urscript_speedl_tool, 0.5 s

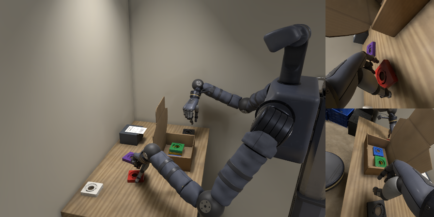R 182 636 1325, 13 99 -10, -63 0 -78, 13, tips 15 27 124, 15 66 125, 6 43 74, -10 40 66, -21 39 60. L -123 740 972, -43 90 -2, 4 0 -100, 61, tips 15 5 125, 15 -99 125, 6 -43 74, -10 -40 66, -21 -39 60. Base. Camera 1618, 0 39 92, 100 0 0

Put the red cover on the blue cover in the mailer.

speedl(in_tool([0.000, 0.000, 0.000, 0.00, 0.00, 0.00]), a=5) # right
rq_move(223) # right
set_thumb([0.000, 0.000, 0.000]) # right
set_index([0.000, 0.000, 0.000]) # right
set_middle([0.000, 0.000, 0.000]) # right
set_ring([0.000, 0.000, 0.000]) # right
set_little([0.000, 0.000, 0.000]) # right
speedl(in_tool([0.000, 0.001, 0.019, -0.01, 0.00, -0.01]), a=5) # left
rq_move(103) # left
set_thumb([0.000, -0.007, 0.000]) # left
set_index([0.000, 0.008, 0.000]) # left
set_middle([0.000, 0.000, 0.000]) # left
set_ring([0.000, 0.000, 0.000]) # left
set_little([0.000, 0.000, 0.000]) # left
set_base([0.000, 0.000, 0.000])
